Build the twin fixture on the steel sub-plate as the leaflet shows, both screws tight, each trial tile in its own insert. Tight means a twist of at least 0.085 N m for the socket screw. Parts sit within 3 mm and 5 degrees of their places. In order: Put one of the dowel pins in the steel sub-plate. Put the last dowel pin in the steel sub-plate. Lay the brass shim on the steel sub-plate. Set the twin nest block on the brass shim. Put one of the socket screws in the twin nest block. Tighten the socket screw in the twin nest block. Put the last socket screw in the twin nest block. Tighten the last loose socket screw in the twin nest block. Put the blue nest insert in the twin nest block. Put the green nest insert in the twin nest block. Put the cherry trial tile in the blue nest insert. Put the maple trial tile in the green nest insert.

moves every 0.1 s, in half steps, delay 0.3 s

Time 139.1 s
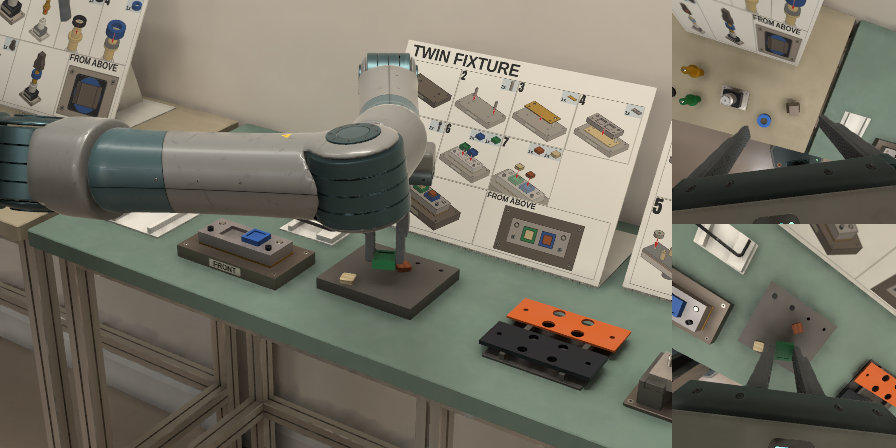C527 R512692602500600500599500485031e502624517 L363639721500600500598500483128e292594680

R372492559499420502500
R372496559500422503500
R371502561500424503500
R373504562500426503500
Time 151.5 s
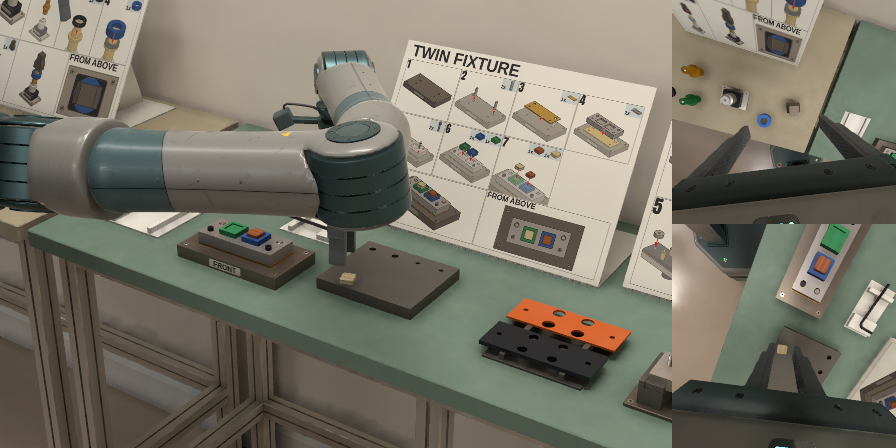C527 R499694602499600500530500595033e502623518 L363639721500600500598500483128e292594680

hold
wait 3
R497512498500502500500
R497524498500504500500
R495532497
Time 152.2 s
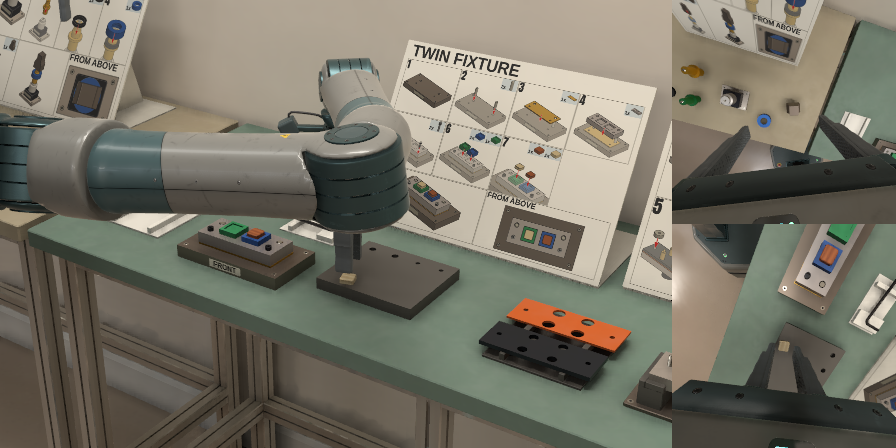C527 R500695601500600500530500596033e501623517 L363639721500600500598500483128e292594680

R497530498500504500500
R497520498
hold
hold
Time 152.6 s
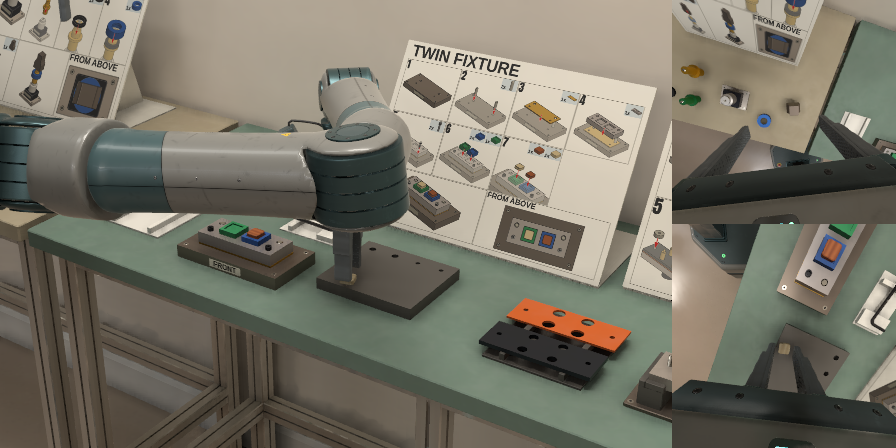C527 R500699601500600499531501595033e501623517 L363639721500600500598500483128e292594680

R498498499
hold
hold
R498498499501500498467
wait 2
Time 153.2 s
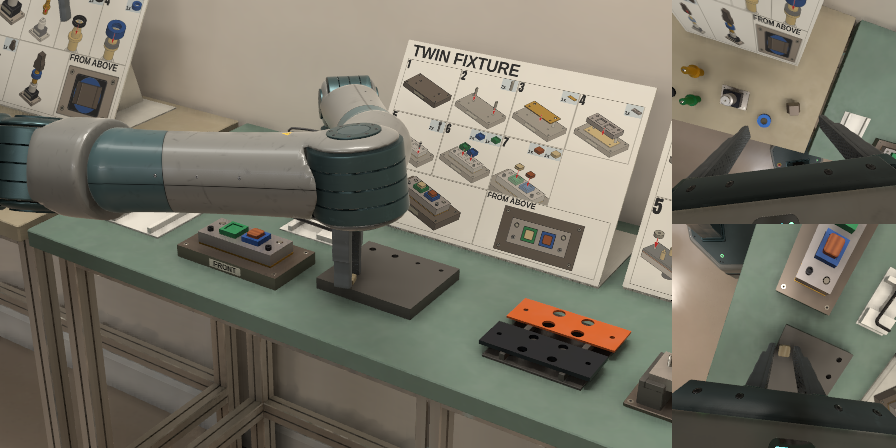C527 R500702601500600499532501595033e501623517 L363639721500600500598500483128e292594680

R498498499500500500500
hold
hold
R498474499
R496450499
